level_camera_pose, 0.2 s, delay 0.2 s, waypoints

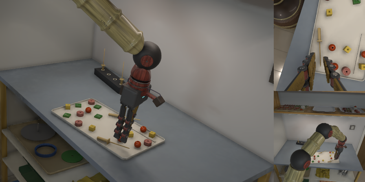R 33 624 1092, -14 99 9, 51 -1 86, 21. Base. Camera 691, 5 40 92, 99 -12 0
R508656523486599509551499586021 B500500500

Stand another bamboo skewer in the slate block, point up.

R508656524487599508550499586021 B500501500
